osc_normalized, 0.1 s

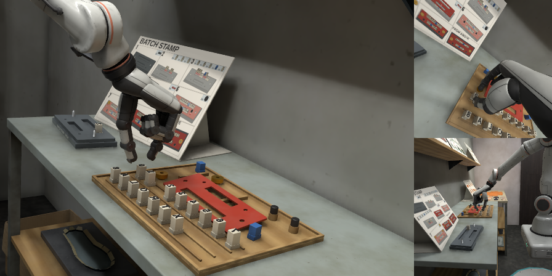R 491 -204 69, 1 -1 -100, 100 1 1, 9, tips 30 43 177, 30 90 178, 7 58 91, -14 54 83, -30 53 78. Base. Camera 16 -1037 388, 58 76 -27, 81 -58 12

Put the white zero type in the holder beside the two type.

[0.000, 0.000, -0.042, -0.001, 0.000, -0.007, 0.86, 0.000, 0.000, 0.000, 0.000, 0.000, 0.000, 0.000, 0.000, 0.000, 0.000, 0.000, 0.000, 0.000, 0.000, 0.000, 0.000, 0.000, 0.000]
